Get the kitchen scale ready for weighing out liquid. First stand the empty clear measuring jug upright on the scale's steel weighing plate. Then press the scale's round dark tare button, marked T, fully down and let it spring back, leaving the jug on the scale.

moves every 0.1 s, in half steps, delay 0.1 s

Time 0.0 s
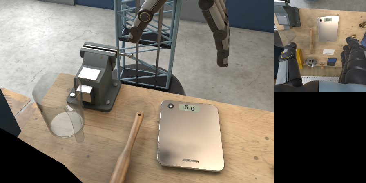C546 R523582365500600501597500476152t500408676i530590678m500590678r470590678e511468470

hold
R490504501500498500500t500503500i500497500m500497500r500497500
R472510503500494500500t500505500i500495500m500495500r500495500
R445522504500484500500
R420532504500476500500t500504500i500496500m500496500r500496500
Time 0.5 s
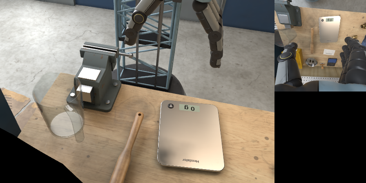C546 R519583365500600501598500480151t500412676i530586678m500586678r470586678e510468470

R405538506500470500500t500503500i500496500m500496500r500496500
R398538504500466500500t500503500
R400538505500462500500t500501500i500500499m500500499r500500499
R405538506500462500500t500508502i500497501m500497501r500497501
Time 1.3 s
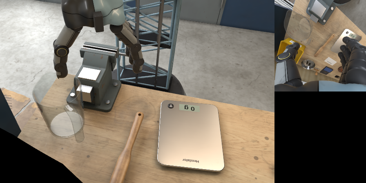C546 R479600367500600501595500532138t500419677i530580679m500580679r470580679e491471466

R402538506499464502500t500497498i500502499m500502499r500502499
R406538507497470501500e453518490
R422530505498478499500
R445522504500486500500
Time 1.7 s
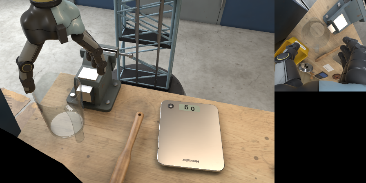C546 R457609369501600500583499556139t500418676i530580678m500580678r470580678e477477463

R470512502499492502500
R492506502
R500502500
hold
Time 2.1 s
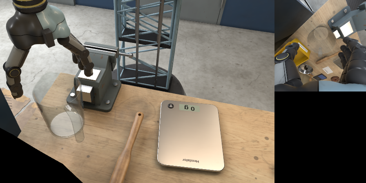C546 R453610369500600500581500559140t500417676i530581678m500581678r470581678e474478463

hold
hold
R505516503t500503500i500498500m500498500r500498500
R506536506502500501500t500506500i500495500m500495500r500495500
R502554504
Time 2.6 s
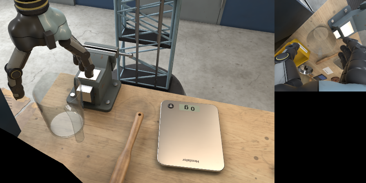C546 R453613369500600500581500559137t500419676i530579678m500579678r470579678e474478462

R500560500i500496500m500496500r500496500
R500554500t500502500i500496500m500496500r500496500
R500538500i500496500m500496500r500496500
R502518501t500502500i500496500m500496500r500496500
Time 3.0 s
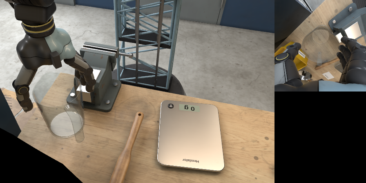C546 R454624369500600501581500559127t500423676i530574678m500574678r470574678e473482457

Rt500503500i500495500m500495500r500495500
R499500502t500503500i500495500m500495500r500495500
R499500502t500504500i500495500m500495500r500495500
Ri500495500m500495500r500495500
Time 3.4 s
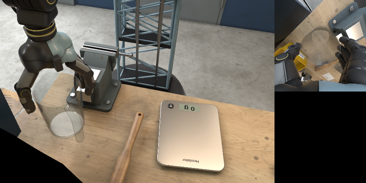C546 R454626370500600501581500559119t500426676i530568678m500568678r470568678e472483456

Rt500504500i500495500m500501500r500495500
Rt500499500i500495500m500501500r500495500
Ri500495500r500495500
Ri500495500r500495500
Ri500495500r500495500
Ri500495500r500501500
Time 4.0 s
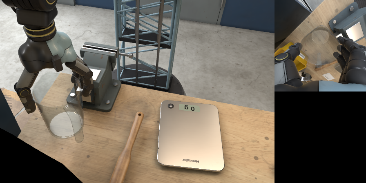C546 R454626370500600501581500559118t500427676i530559678m500568678r470560678e472483456

Ri500495500r500501500
Rt500509500i500499500m500498500r500498500
Rt500514501i500497500m500495501r500494500
Rt500517501i500494500m500493501r500492500
Ri500492500m500493501r500492500
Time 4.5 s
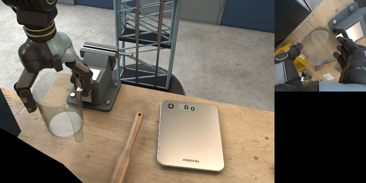C546 R454626369500600501581500559114t500431676i530559678m500568678r470560678e472483456

Ri500490500m500491501r500490500
hold
R500496500
R500480500
R500458500
R502430501500502500500
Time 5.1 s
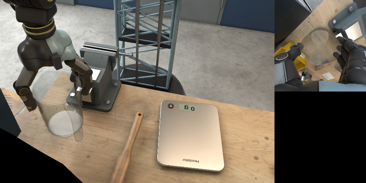C546 R454623369500600500581500559113t500431676i530558678m500567678r470560678e473483457

R507410500500504500500
R532406495500510500500
R562418491501516498500
R589450485501520498500
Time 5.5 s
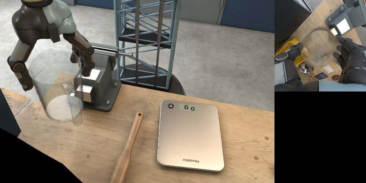C546 R458605369500600500584500555113t500431676i530558678m500567678r470560678e477476464

R603480483500522500500e555490496
R609496484500524500500e557494490
R612498484499526497500e553498490
R611500485499528497500e549500487
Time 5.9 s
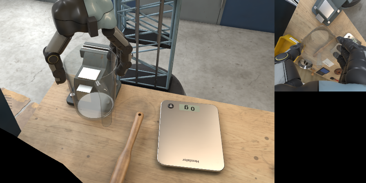C546 R480601366500600500592500539113t500431676i530558678m500567678r470560678e488473465

R609500484499528497500
R610500483501528498500
R609502484501528498500
R609508484499526497500
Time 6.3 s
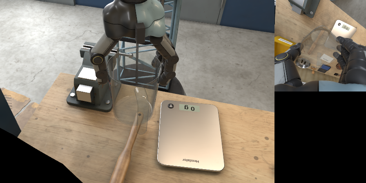C546 R504601362501600501598499518113t500431676i530558678m500567678r470560678e498473462

R609512484498526499500
R607522485498524499500
R601538486499522497500
R582556490499520497500
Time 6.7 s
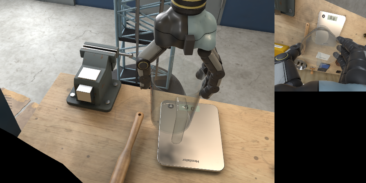C546 R527605359502600500600498499113t500431676i530558678m500567678r470560678e509476458

R560566492499516497500
R535558495498510499500
R514542497
R500520500
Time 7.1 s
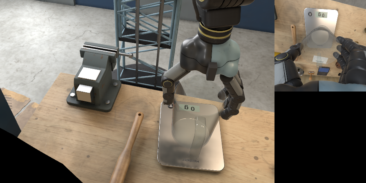C546 R539619357502600500599498489113t500431676i530558678m500567678r470560678e517483450

hold
R499498502
hold
hold
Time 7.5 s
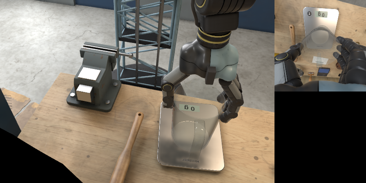C546 R539620357502600499599498489113t500431676i530558678m500567678r470560678e517483449

hold
R500500500
R500504500
R500506500
R500506500
R500504500
